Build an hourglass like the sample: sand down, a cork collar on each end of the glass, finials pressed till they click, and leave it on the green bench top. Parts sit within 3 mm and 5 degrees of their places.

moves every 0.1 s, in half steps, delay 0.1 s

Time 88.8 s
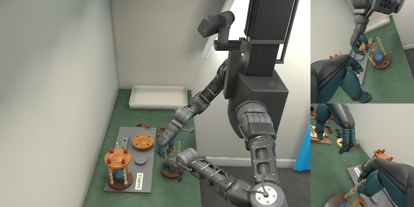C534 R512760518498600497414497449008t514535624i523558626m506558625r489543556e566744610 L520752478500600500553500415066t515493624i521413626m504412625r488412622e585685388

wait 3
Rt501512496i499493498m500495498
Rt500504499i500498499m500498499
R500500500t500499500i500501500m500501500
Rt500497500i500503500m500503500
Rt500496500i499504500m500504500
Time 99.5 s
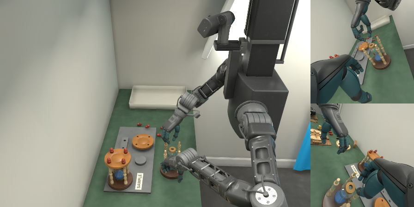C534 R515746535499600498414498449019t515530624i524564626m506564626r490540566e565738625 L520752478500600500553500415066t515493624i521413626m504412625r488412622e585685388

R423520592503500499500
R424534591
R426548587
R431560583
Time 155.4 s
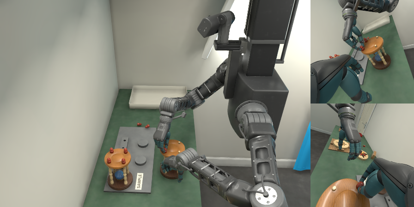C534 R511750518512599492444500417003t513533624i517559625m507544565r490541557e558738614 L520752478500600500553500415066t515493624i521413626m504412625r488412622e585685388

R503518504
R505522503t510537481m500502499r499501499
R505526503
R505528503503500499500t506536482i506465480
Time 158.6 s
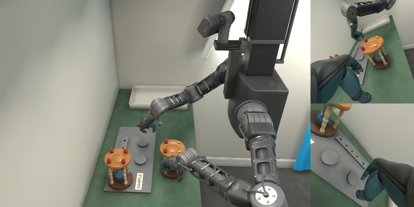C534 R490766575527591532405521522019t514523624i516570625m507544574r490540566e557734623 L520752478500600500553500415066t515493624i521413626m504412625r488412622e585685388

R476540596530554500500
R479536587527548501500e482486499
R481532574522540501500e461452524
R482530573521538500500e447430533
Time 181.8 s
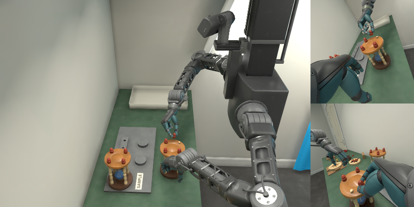C534 R527745539534567434413496451003t515535624i515562625m507545562r490542556e571698663 L520752478500600500553500415066t515493624i521413626m504412625r488412622e585685388

R523514479492508486500
R509514491
hold
hold
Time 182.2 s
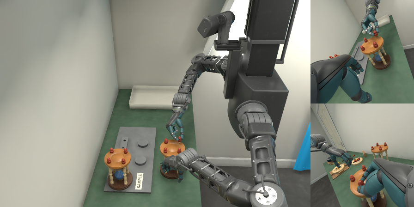C534 R530747536536563431411500454003t515535624i515562625m507545562r490542556e571701662 L520752478500600500553500415066t515493624i521413626m504412625r488412622e585685388

Rt505531486r500501500
hold
R499504502
R501508503501500498500
R501510503
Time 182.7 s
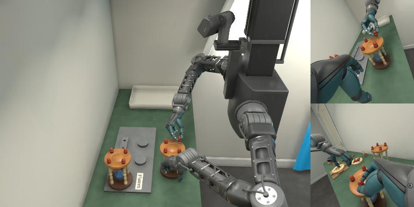C534 R530747536536563431411500454003t515535624i515562625m507545562r490543556e571701662 L520752478500600500553500415066t515493624i521413626m504412625r488412622e585685388

R500510500
R500508500
R500508500
R500510500
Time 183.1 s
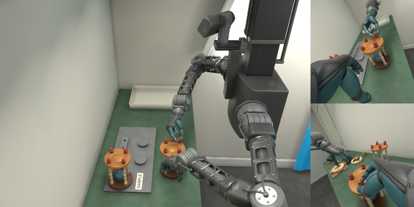C534 R530749536536563431411501454003t515535624i515562625m507545562r490543556e571702661 L520752478500600500553500415066t515493624i521413626m504412625r488412622e585685388

R500510500
R500510500
R500508500
R500500500
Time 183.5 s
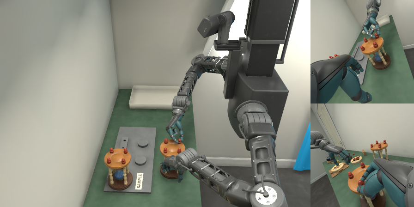C534 R530751536536563431411501454003t516535624i515562625m507545562r490543556e571702661 L520752478500600500553500415066t515493624i521413626m504412625r488412622e585685388

hold
hold
R500500500
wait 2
R500500500506496506500t501524490i504476490
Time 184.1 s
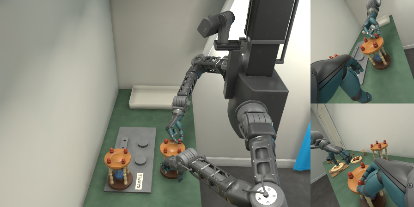C534 R530751536536563431411501454003t517535624i515562625m507545562r490543556e571702661 L520752478500600500553500415066t515493624i521413626m504412625r488412622e585685388

R499498497512490511500t500508498i501491498
R498496495517486514500t500499500i500501500
R500498496520484518500t500497500i500503500
R500498496522482519500t500497500i500504500
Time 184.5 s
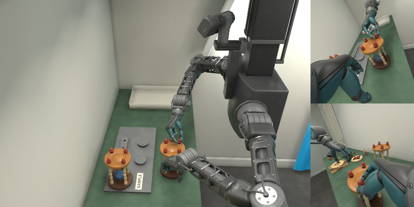C534 R530751536535572441415498447006t517533624i515564625m507545562r490543556e568701660 L520752478500600500553500415066t515493624i521413626m504412625r488412622e585685388

R501496494522480519500i500502500
R499496493522480519500
R500498496522482519500t499497500i500499500m500499505r500498504
R500498496520482518500m500499506r500499505
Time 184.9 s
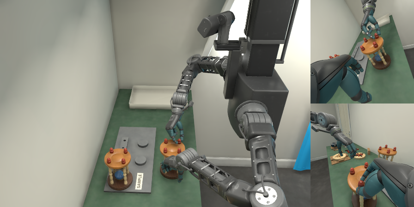C534 R530751535532584456423496436010t517531624i515566625m507545562r490543556e563701657 L520752478500600500553500415066t515493624i521413626m504412625r488412622e585685388

R501496494521482521500r500499505
R501496494521482521500m499500505r500499505
R501498494522482519500m499500505r500498504
R500498496520482518500t499500500m499500505r500499504
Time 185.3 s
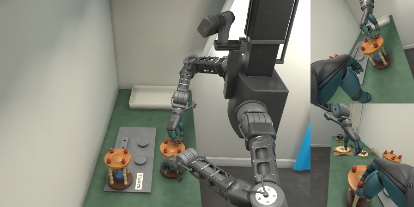C534 R530751535522595476435496425011t516528624i515566625m507544569r490541563e555699653 L520752478500600500553500415066t515493624i521413626m504412625r488412622e585685388

R501498494518482517500m500500502
R502498497516486513500m500500502
R501500498513492510500
R501500498506496506500
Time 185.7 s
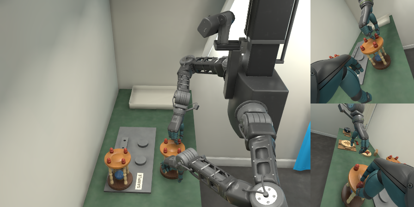C534 R530750535514598490443499417011t515528624i515566625m506543573r490540566e551698650 L520752478500600500553500415066t515493624i521413626m504412625r488412622e585685388

hold
hold
hold
R498502499
R497504498t500505500i500496500
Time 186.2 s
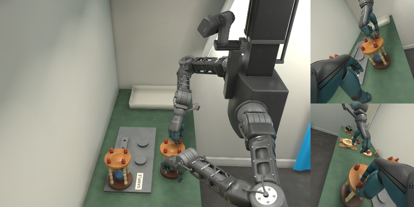C534 R530750534512599492445500416011t515528624i515566625m506543574r490540566e550698649 L520752478500600500553500415066t515493624i521413626m504412625r488412622e585685388

hold
Rt500501500i500495500
Rt500499500i500495500
R500500500t501509498i501493498
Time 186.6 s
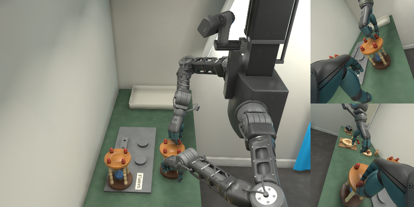C534 R529751534512599492445500416008t515530625i515563626m506543574r490540566e550698648 L520752478500600500553500415066t515493624i521413626m504412625r488412622e585685388

Rt502525491i503481492m500500497r500500498
Rt504538483i506470484r500500497
Rt505539481i507466481m500500497
Rt505535484i507468484m500500497r500500497
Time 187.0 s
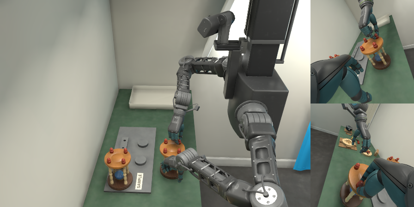C534 R529751534512599492445500416004t515532624i516560625m506544572r490541564e550698648 L520752478500600500553500415066t515493624i521413626m504412625r488412622e585685388

Rt504527489i505475489m500500497r500500497
Rt503519494i503483494m500500497
Rt503518494i503484494m500500497r500501497
Rm500500497
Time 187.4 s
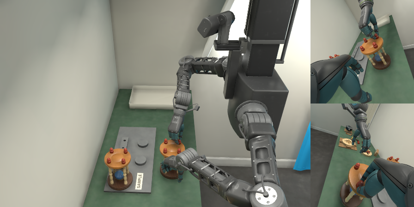C534 R529751534512599492445500416005t515532624i516560625m506544568r490541560e550698649 L520752478500600500553500415066t515493624i521413626m504412625r488412622e585685388

Rm500500497r500501497
hold
Rt502514496i502488496m500500498
Rt501505499i501496499m500500501r500500501
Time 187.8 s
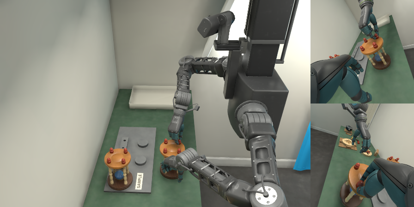C534 R529751534512599492445500416005t515532624i516561625m506544565r490542557e550698649 L520752478500600500553500415066t515493624i521413626m504412625r488412622e585685388

Rt500499500i500501500
Rt500497500i499503500
Rt500497500i499504500
hold
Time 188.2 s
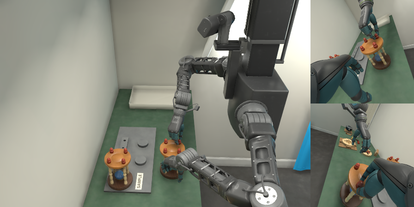C534 R529751534512599492445500416010t514529624i516563625m506544566r490542558e550698649 L520752478500600500553500415066t515493624i521413626m504412625r488412622e585685388

Rt500499500
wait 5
R500498500
hold
hold
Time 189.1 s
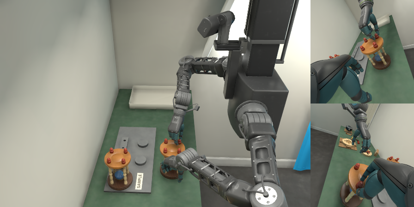C534 R529751534512599492445500416012t514528624i516565626m506544566r490542558e550698648 L520752478500600500553500415066t515493624i521413626m504412625r488412622e585685388

hold
R499502497
Rt501506500i500495500m500500508r500498508
R499502497
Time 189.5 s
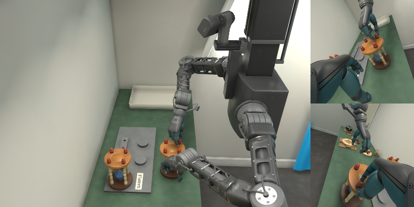C534 R529751534512599492445500416012t514528624i516565626m506544566r490542558e550698648 L520752478500600500553500415066t515493624i521413626m504412625r488412622e585685388

Rt500501500i500494500
Rt500501500i500498500
Rt501516495i502485495m500500499r500501499
Rt504531488i505474488m500500497r500500497
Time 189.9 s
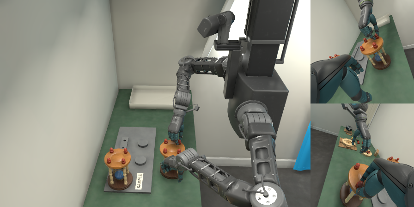C534 R529751534512599492445500416006t515531625i515560626m506544574r490540566e550698648 L520752478500600500553500415066t515493624i521413626m504412625r488412622e585685388

Rt505540480i507465480
Rm500500497r500500497
Ri507465480m500500497r500500497
Ri507465480m500500497
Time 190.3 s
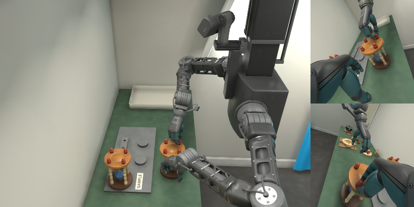C534 R529751534512599492445500416003t514533624i516559625m507544570r490540562e550698648 L520752478500600500553500415066t515493624i521413626m504412625r488412622e585685388

Rm500500497r500500497
hold
Rt507537481m500500497r500501497
hold
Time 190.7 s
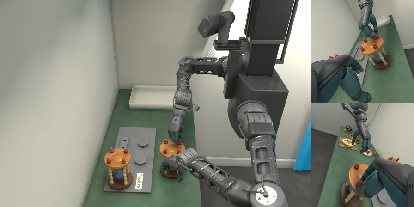C534 R529751534512599492445500416003t513533624i516559625m507544567r490540559e550698648 L520752478500600500553500415066t515493624i521413626m504412625r488412622e585685388

R502506501
R502510501m500500497r500501498
R502516501
R503520502e499500497
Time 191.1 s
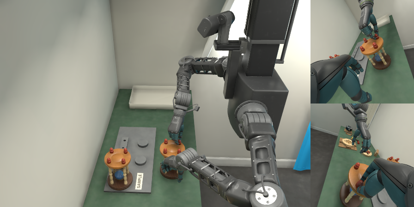C534 R529751534511599492445500416003t514533624i516559625m507544564r490542557e550699648 L520752478500600500553500415066t515493624i521413626m504412625r488412622e585685388

R505522503m500501499r500502499e501502498
R504520500t507527486i506474484
Rr500501500
Rt503496504i499505503m499499512r500497511
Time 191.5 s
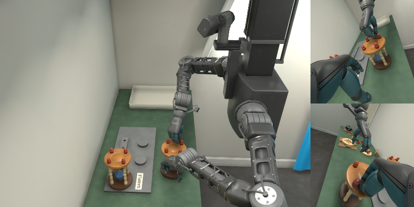C534 R529753534511599492445499417000t511544620i517550622m507545562r490544555e550698648 L520752479500600500553500415066t515493624i521413626m504412625r488412622e585685388

Ri498510503
Rt504497504
Rt504499503m500500503
Rt504498502i499502501
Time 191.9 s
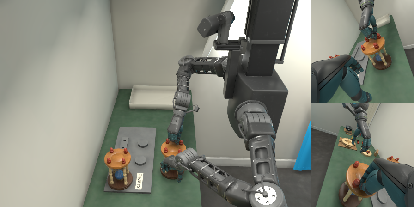C534 R529752534511599492445499416000t511545622i516556624m506544574r490540566e550698648 L520752479500600500553500415066t515493624i521413626m504412625r488412622e585685388

Rt505510496i502486495m500500498r500500498
Rt507523487i505472487m500500497r500500497
Rt509531481i507467480m500500497
Ri506469481m500500497r500500497
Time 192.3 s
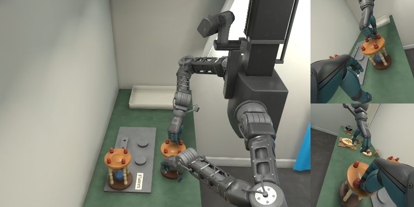C534 R529752534511599492445499416000t510548621i517553624m506544572r490540564e550698648 L520752479500600500553500415066t515493624i521413626m504412625r488412622e585685388

Rt510528483i506471482m500500497r500500497
Rt510522487i504477485m500500497
Ri504480487m500500497r500500497
hold
R506510501m500500497r500501497
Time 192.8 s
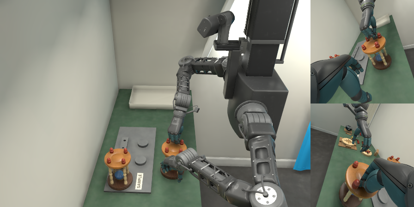C534 R529753534511599492445499417000t509555617i519545620m506546569r490540560e550699648 L520752478500600500553500415066t515493624i521413626m504412625r488412622e585685388

R506504501m500500498
R504496500t509514492i503484490r500500499
R501490498t507496502i500501500m500498502r500499503
R499488497t505476506i497520505m500499503r500498506
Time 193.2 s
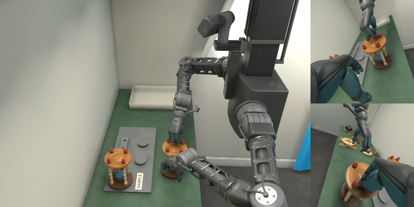C534 R530753534512599492445500417000t509555618i519544619m506547568r490541558e550698648 L520752478500600500553500415066t515493624i521413626m504412625r488412622e585685388

Rt505471507i497525506m500497505r500499506
Ri497522505m500499504r500500505
Rt505484503i498513502m500499503r500501503
Rt503492500
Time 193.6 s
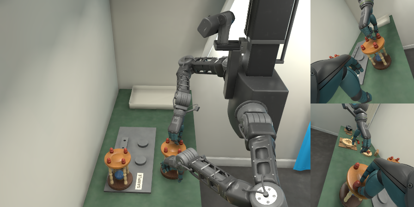C534 R529751534512599492445500417013t513527625i516567625m506544573r490540565e549698648 L520752478500600500553500415066t515493624i521413626m504412625r488412622e585685388

Rt501498500
R497484501
R496458503t499500500i500501500
R485430510t500488500i500513500
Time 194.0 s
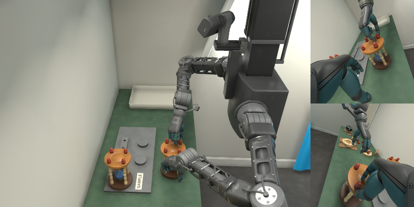C534 R529750534512599492445500416018t515523625i515569625m506544574r490540566e549697648 L520752478500600500553500415066t515493624i521413626m504412625r488412622e585685388

R470408520t500476500i500525500
R464402528t501467499i500530500
R462406527t500475498i500522499e502444513
R469422522i500512498
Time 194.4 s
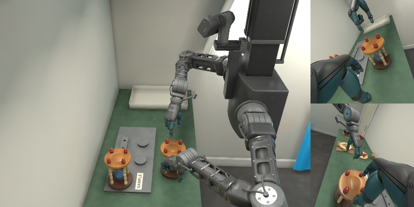C534 R524732538511599492445500417052t515502625i515593626m506544574r490540566e549688651 L520752478500600500553500415066t515493624i521413626m504412625r488412622e585685388

R477440517
R486466508
R494488503
hold
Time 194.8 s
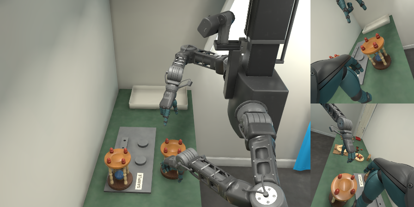C534 R518718541512599492445500416071t515488623i515604624m506544574r490540566e550681653 L520752478500600500553500415066t515493624i521413626m504412625r488412622e585685388

hold
R500500500
hold
hold
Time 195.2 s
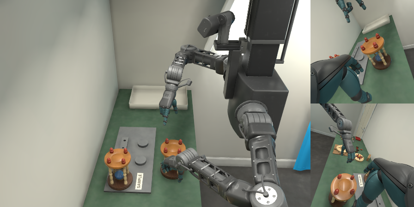C534 R518718542512599492445500416071t515488623i515604624m506544574r490540566e550681653 L520752478500600500553500415066t515493624i521413626m504412625r488412622e585685388

hold
hold
hold
hold
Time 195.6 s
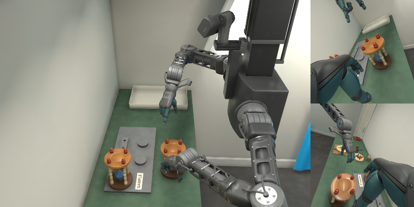C534 R518718541512599492445500417071t515488623i515604624m506544574r490540566e550681653 L520752478500600500553500415066t515493624i521413626m504412625r488412622e585685388

hold
hold
hold
hold
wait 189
done
